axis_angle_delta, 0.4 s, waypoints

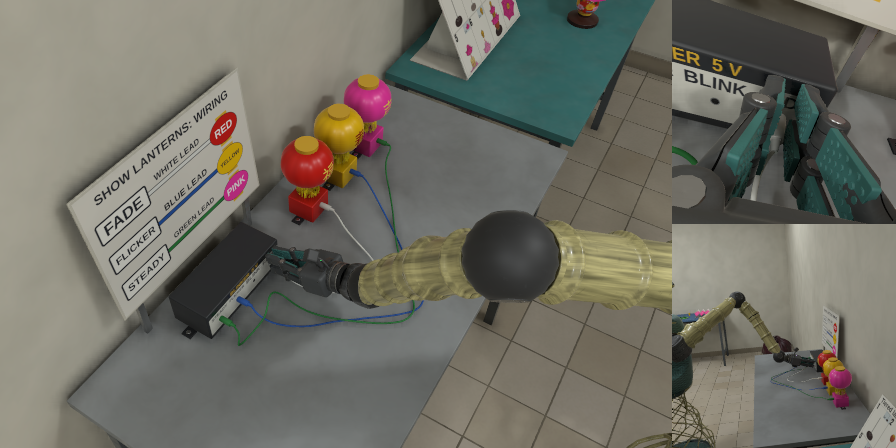R 864 -487 60, 80 -52 -31, -54 -84 0, 12. Base. Camera 764 368 1142, -2 -66 -75, -100 1 1

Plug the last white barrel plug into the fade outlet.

position: 0.0 0.0 0.0; rotation: 0.99 -0.08 -0.13 0.1; gripper: 3.0
base: 0.0 0.0 0.0
